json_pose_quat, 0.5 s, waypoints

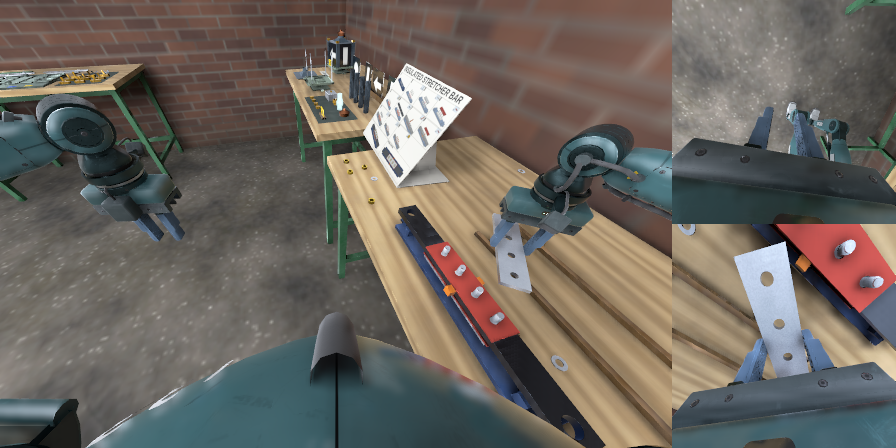R 405 -364 90, 0 0 -100, 38 92 0, 50. L 400 329 128, 1 0 -100, 5 -100 0, 30. Base. Head 0 46. Camera 110 0 453, 70 0 -72, 0 -100 0
{"right": {"position": [0.405, -0.364, 0.090], "rotation": [0.000, -0.196, -0.981, 0.001], "gripper": 0.050}, "left": {"position": [0.400, 0.329, 0.128], "rotation": [0.000, -1.000, -0.027, -0.003], "gripper": 0.030}, "base": [0.000, 0.000, 0.000], "head": [0.002, 0.801]}

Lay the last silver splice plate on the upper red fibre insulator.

{"right": {"position": [0.354, -0.307, 0.105], "rotation": [0.004, 0.106, -0.994, -0.001], "gripper": 0.040}, "left": {"position": [0.400, 0.330, 0.127]}}
